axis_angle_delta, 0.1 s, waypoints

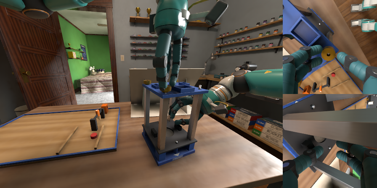R 527 13 98, -23 78 -58, -17 56 81, 22, tips 0 -20 145, 12 19 146, -12 19 146. L 417 50 248, 0 0 -100, -99 16 0, 25, tips 0 21 144, 12 -21 146, -12 -21 146. Base. Head 19 17. Camera 195 31 285, 90 32 -30, 33 -94 0

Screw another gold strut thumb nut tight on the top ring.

right position: -0.1 0.0 -0.4; rotation: -0.72 -0.68 -0.11 0.7; gripper: 3.0; thumb: 0.0 -0.8 0.2; index: 0.0 0.0 0.0; middle: 0.0 0.0 0.0
left position: 0.1 -0.1 -0.1; rotation: 0.00 0.00 1.00 42.7; gripper: 2.8; thumb: 0.0 0.1 0.1; index: 0.0 -0.1 0.0; middle: 0.0 0.0 0.0
base: 0.0 0.0 0.0
head: -0.5 0.1
